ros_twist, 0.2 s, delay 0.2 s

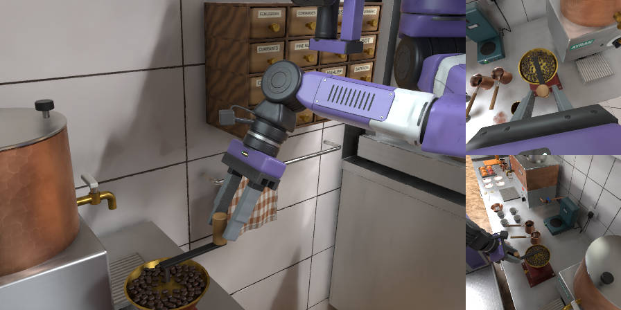R 348 506 259, 4 49 -87, 100 -7 0, 44. Camera -168 859 630, 76 -55 -36, -58 -81 1

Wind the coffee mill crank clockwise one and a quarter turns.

twist: {linear: {x: -0.004, y: -0.032, z: 0.075}, angular: {x: 0.00, y: 0.00, z: 0.00}}
gripper: {position: 0.062}
